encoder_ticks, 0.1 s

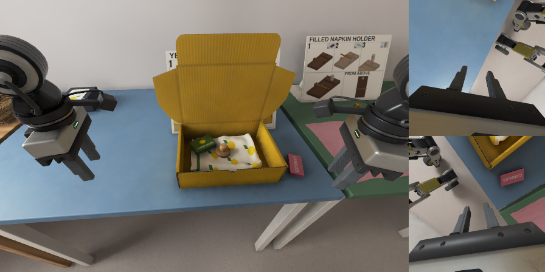R joints 90 71 -79 130 -83 99 -13, 324 -259 152, -1 0 -100, 96 -29 0, 30. L joints 119 70 -111 131 -78 89 -15, 324 262 152, 0 0 -100, -96 -29 0, 44. Torso joints 358. Base. Head 3 43. Camera 123 5 437, 73 4 -68, 5 -100 0
3072,2851,1150,3532,1109,3171,1901,30,3402,2849,785,3533,1155,3059,1878,44,358,0,0,2048,2081,2537

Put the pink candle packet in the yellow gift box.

3072,2853,1151,3533,1109,3170,1899,30,3401,2846,785,3531,1155,3059,1879,44,358,2,0,2069,2080,2537
